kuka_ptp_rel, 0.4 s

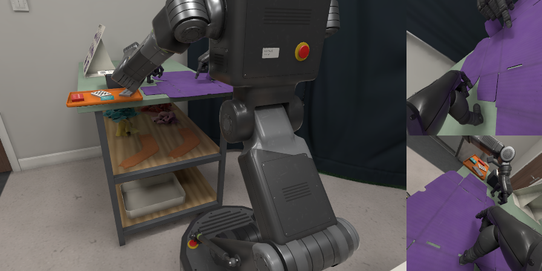R joints 70 22 -62 66 91 -74 -53, 564 -60 865, 0 0 -100, 6 100 0, 70, tips 15 -12 123, 15 103 125, 6 44 74, -10 40 66, -21 39 59. L joints 52 26 -32 63 71 -55 -51, 666 186 833, 30 -10 -95, -55 79 -26, 26, tips 16 -19 107, 16 -75 108, 6 -43 74, -10 -40 66, -21 -39 59. Torso joints 267. Base. Camera -611 444 1148, 83 -35 -44, -38 -93 2

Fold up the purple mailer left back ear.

R: PTP_REL {A1 -2.65, A2 -1.11, A3 -0.20, A4 -2.53, A5 -1.05, A6 2.19, A7 -2.87}
L: PTP_REL {A1 0.02, A2 -0.02, A3 0.02, A4 -0.14, A5 0.08, A6 0.01, A7 -0.13}
L: GRIP(29.0)
